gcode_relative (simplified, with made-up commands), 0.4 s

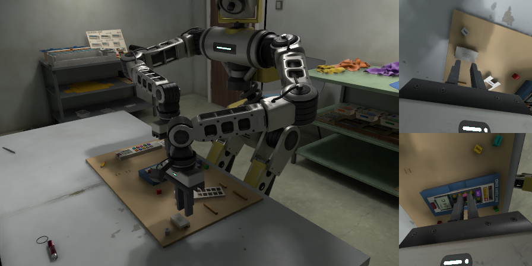R 375 36 778, 0 0 -100, -100 -4 0, 9. L 506 293 762, 0 1 -100, 0 -100 -1, 24. Base. Camera 895 872 1250, -56 -74 -38, -79 61 -2

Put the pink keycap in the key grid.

T1 G91 G1 X-0.2 Y-0.8 Z-3.3 A0.0 B0.0 C0.0 S6.6
T2 G91 G1 X39.8 Y9.8 Z-0.4 A0.0 B0.0 C-18.7 S23.9
